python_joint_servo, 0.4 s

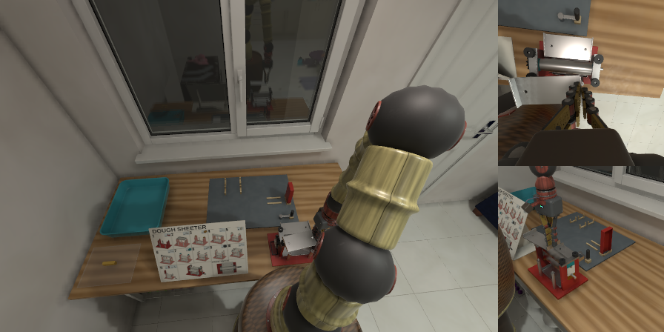R joints 55 13 20 134 4 12 -45, 233 -282 242, 2 0 -100, -24 -97 0, 2. Torso joints 380. Base. Camera 45 151 1090, 60 -31 -74, -46 -89 0
arm.servo_j([0.960, 0.226, 0.354, 2.333, 0.066, 0.217, -0.778])
arm.gripper.move(0.002)
torso.move(0.380)
base.move(0.000, 0.000, 0.000)

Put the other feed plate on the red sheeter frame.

arm.servo_j([1.107, 0.314, 0.450, 2.322, 0.005, 0.056, -0.729])
arm.gripper.move(0.000)
